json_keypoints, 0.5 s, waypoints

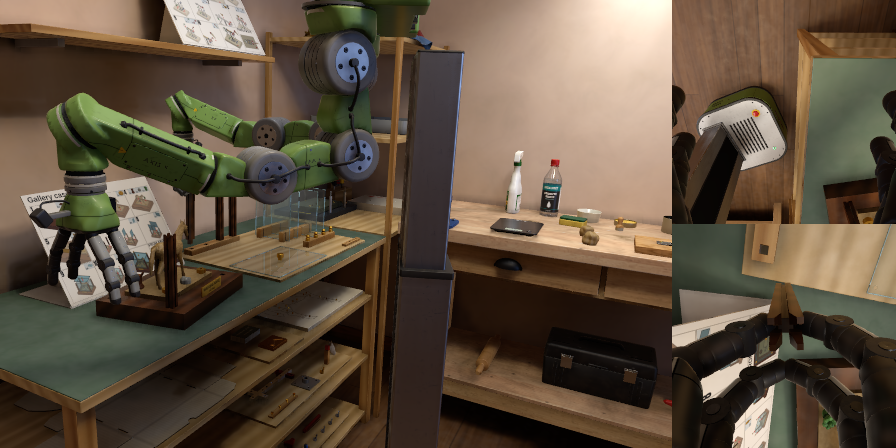R 582 -354 1055, 0 -10 -100, -98 19 -1, 13, tips 18 -13 146, 18 16 146, -18 5 145, -18 -4 145. L 440 449 1046, 0 0 -100, 92 -39 0, 126, tips 18 74 147, 18 -74 147, -18 -74 147, -18 74 147. Base. Camera -18 1244 1356, 8 -97 -23, -99 -10 4
{"right": {"points": [582.9, -342.5, 1174.5, 598.3, -357.3, 1055.2, 566.3, -351.0, 1054.8], "thumb": [18.2, -12.9, 145.7], "index": [18.4, 15.7, 146.3], "middle": [-18.4, 5.0, 145.0], "ring": [-18.4, -4.4, 145.1]}, "left": {"points": [440.0, 449.6, 1165.9, 506.7, 420.7, 1045.6, 372.4, 478.2, 1046.1], "thumb": [18.4, 74.0, 146.6], "index": [18.4, -74.1, 146.5], "middle": [-18.4, -74.1, 146.5], "ring": [-18.4, 74.1, 146.5]}, "base": [0.0, 0.0, 0.000]}

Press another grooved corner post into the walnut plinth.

{"right": {"points": [587.5, -217.8, 1192.2, 601.9, -224.3, 1072.8, 583.1, -231.0, 1072.6], "thumb": [18.2, 12.7, 131.1], "index": [18.4, -23.3, 122.4], "middle": [-18.4, -28.8, 120.7], "ring": [-18.4, 29.5, 120.7]}, "left": {"points": [440.0, 449.8, 1165.9, 506.7, 420.7, 1045.7, 372.4, 478.2, 1046.1]}, "base": [0.1, 0.0, 0.000]}
